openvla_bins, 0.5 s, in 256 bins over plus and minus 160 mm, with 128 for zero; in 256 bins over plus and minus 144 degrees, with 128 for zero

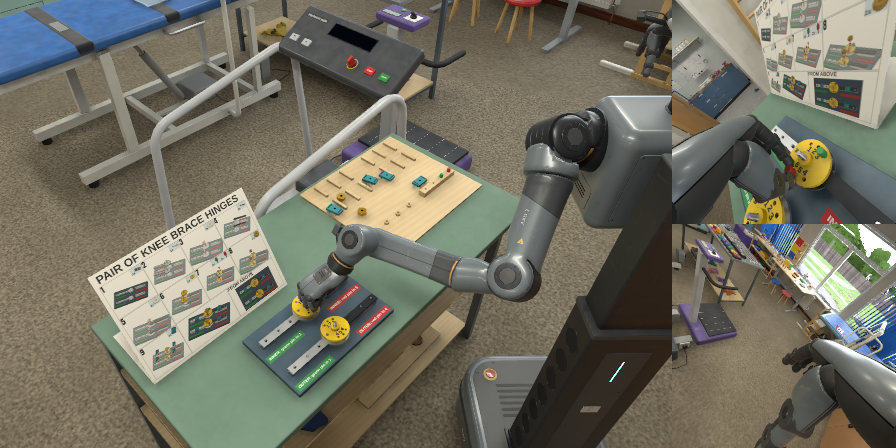R 819 -429 1401, 0 72 69, 34 -66 68, 96, tips 17 -13 122, 29 106 123, 6 107 125, -18 107 121. L -56 199 1318, -3 73 69, 88 -31 36, 0, tips 17 -34 123, 24 -56 125, 6 -45 63, -14 -43 56. Base. Camera 1142, 0 -72 -70

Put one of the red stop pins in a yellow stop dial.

128 128 128 128 128 128 255 128 128 128 128 128 128 128 128 128 128 128 128 128 134 133 128 128 128 0 128 128 128 128 128 128 128 128 128 128 128 128 128 128 128
